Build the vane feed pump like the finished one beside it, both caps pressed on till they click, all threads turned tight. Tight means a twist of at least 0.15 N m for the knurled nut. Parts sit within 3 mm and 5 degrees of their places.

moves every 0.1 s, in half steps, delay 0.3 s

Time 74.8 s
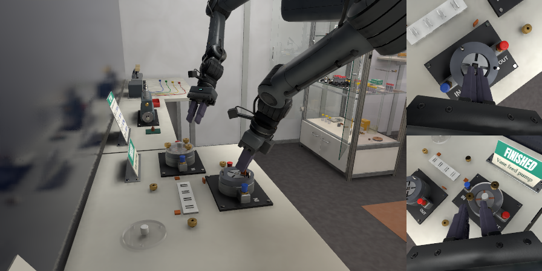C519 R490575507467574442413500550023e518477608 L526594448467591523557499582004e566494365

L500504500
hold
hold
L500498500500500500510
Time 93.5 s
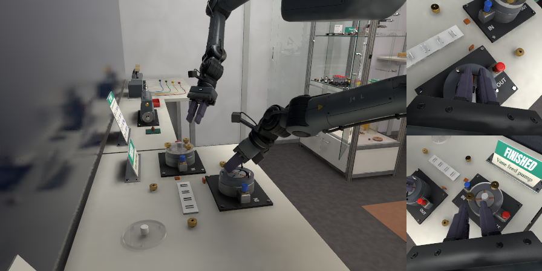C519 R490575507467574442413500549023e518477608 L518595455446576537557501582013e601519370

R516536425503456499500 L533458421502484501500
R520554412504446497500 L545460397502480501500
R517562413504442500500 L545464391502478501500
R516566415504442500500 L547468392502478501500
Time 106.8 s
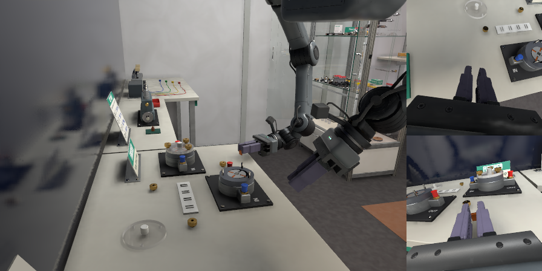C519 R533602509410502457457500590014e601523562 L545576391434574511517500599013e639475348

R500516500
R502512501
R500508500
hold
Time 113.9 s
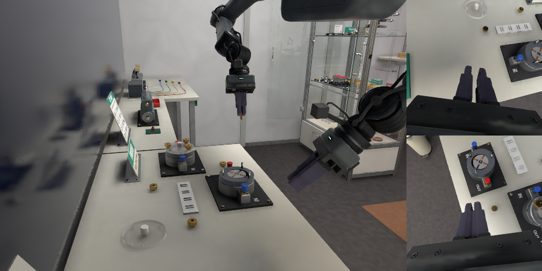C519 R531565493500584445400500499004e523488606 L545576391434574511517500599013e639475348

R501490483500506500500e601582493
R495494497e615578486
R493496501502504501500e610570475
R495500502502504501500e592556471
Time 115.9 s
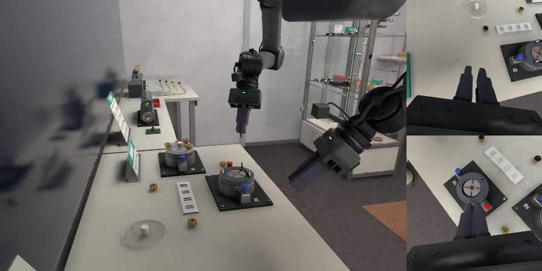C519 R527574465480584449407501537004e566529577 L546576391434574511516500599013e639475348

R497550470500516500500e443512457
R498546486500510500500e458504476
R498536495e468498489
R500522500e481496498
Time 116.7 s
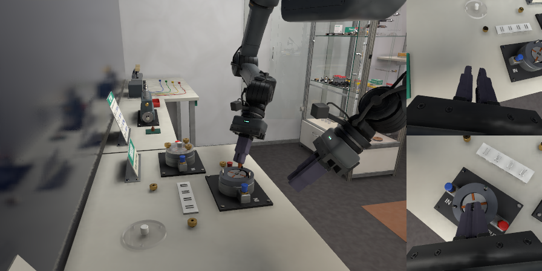C519 R525591453469584455418500557004e542533566 L545576391434574511516500599013e639475348

hold
R502502501502500501500e490500497
R502506501e480498495
R500512500501500503500e482498496
R502518501e487498496
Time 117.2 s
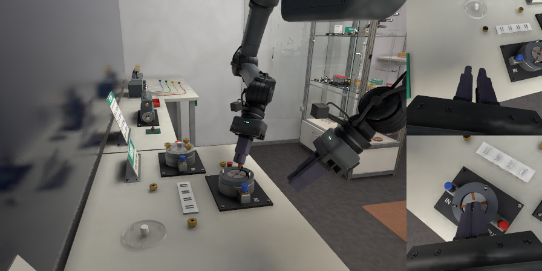C519 R525591453469584456418500557004e542533566 L545576391434574511517500599013e639475348

R503520499e487498496
R500518500e488498497
Re494498499
R500502500
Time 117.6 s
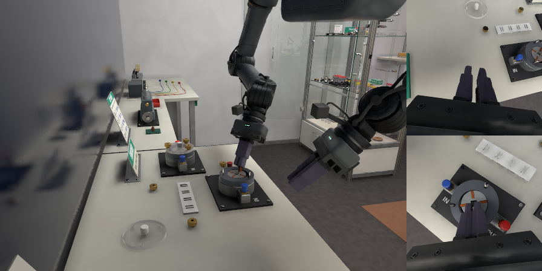C519 R525595453468584456418498557004e538532565 L545576391434574511516500599013e639475348

hold
hold
R500500500500500500510
R502500501500500500509
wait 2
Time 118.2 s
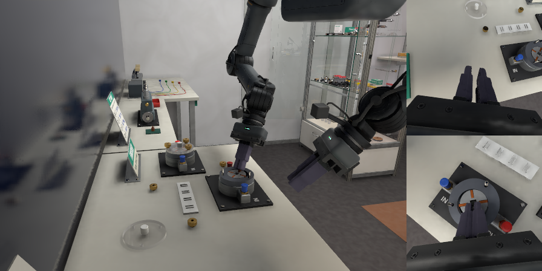C519 R525596453468584456418499557004e537532564 L545576391434574511517500599013e639475348

hold
hold
hold
hold
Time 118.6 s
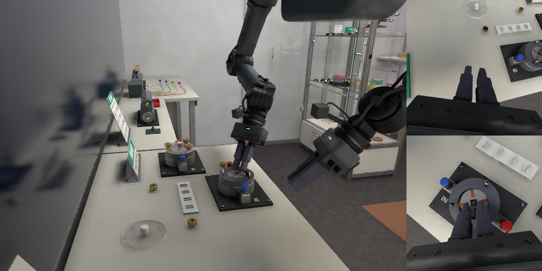C519 R525596453468584456418499557013e537532564 L545576391434574511517500599013e639475348

R497484501e481494502 L484504501502498501540
R495466506e464486510 L464510505502494501540
R476452533497498501500e466472544 L433520510501484503540
R459446562495496502500e475454579 L411528511500474504540
R444450584494496504500 L395534516500468504540
R439458591494496504500 L389536514498466504540e423598536
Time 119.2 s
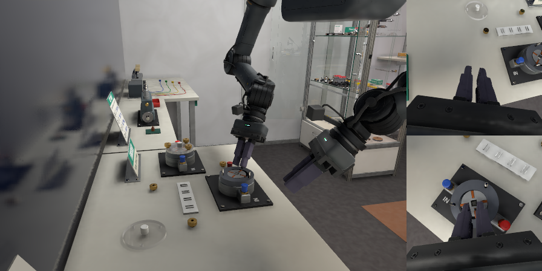C519 R523589456468583455417499556013e532529569 L538578391433574507510500599013e635483348

R437466594492494503500 L388536511497466505540e417592544
R438472597492494503500e476398593 L390536512499468506540
R437478599492496503500e480394579 L391538514499468506500
R438482597492496503500 L392536513497466505500
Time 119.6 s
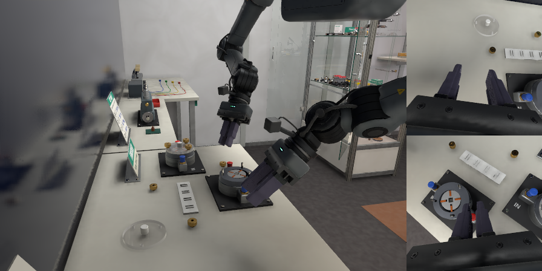C519 R512580473467580450416499554013e526511591 L517585394430571492489500599061e618504356

R437488594494494504500 L390532512497466505500
R441494587494496504500 L390528512498466504500
R456498563495498502500 L396524510496468503500
R475502539497498501500 L403518509496472503500
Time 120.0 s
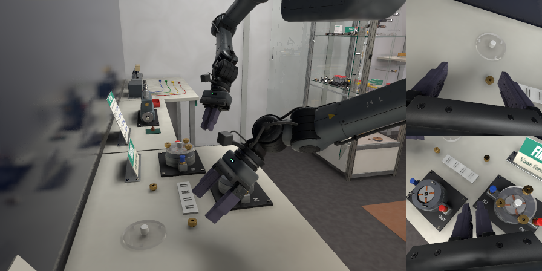C519 R498576495468577445414500551013e521487606 L492593397431568474464499593094e598520373

R490502517 L428510508498480504500
L456502503499490502500
L482502500
hold
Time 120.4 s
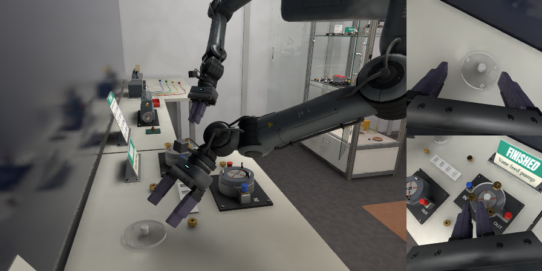C519 R490575507468574442413500549013e520478609 L468598400438566458443500582094e577525391

hold
hold
L495508493499500502460
L487518489499498502460
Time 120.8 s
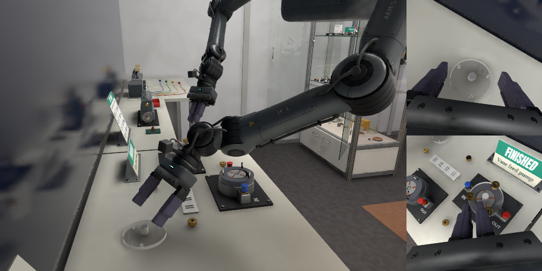C519 R490575507468574442413500549013e520478609 L466598400438566457442500582094e575524393

L485528490500498500460
L487532494
L495530496498500499460
R500500500 L501522498498500499465
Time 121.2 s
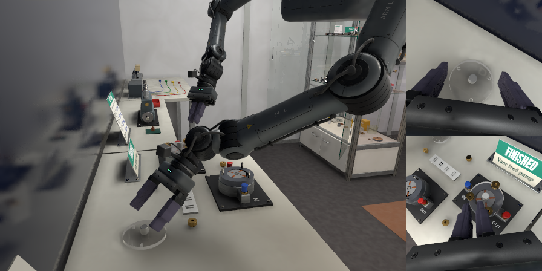C519 R490575507467574442413500549013e520478609 L463603398438565456441500581074e572525397

L500512500
hold
hold
L500500500500500500468
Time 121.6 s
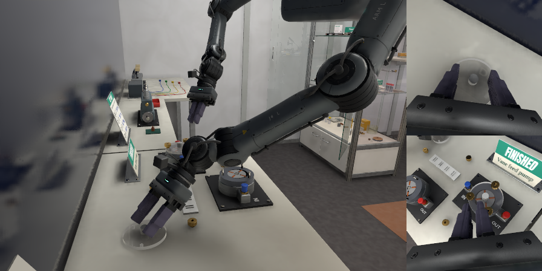C519 R490575507468574442413500549013e520478609 L463607398439565455441500581033e570525400

hold
hold
hold
hold
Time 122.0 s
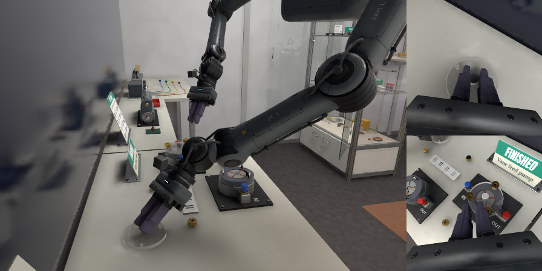C519 R490575507468574442413500549013e520478609 L463607398439565455441501581017e570525401

hold
L502484501
L506468505502504501500
L525452523500522500500
L548444547500542500500
L568444566500554500500
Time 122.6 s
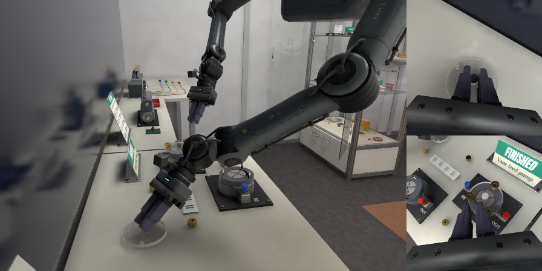C519 R490575507468574442413500549013e520478609 L464602399437565458444500583017e572525397

L577450576500562500500
L580456583500564500500e571472425
L584462584500562500500
L589470587500562500500
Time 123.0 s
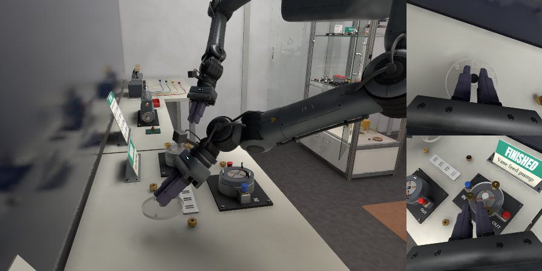C519 R490575507468574442413501549013e520478609 L479590414425565487483501599017e588521377

L590474585502564501500
L592482586502564501500
L595490585501562498500
L591500583501560498500
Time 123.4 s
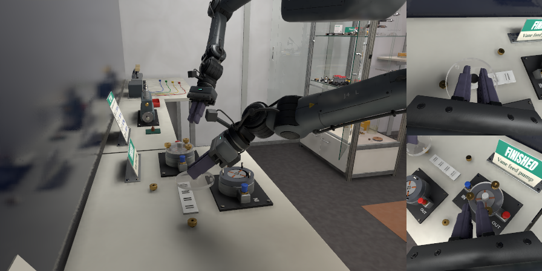C519 R490575507468574442413500549013e520478609 L499584432427565522529501596017e599513365

L585508574500554500500
L563512554502538501500
L538514532500520500500
L515510514500508500500
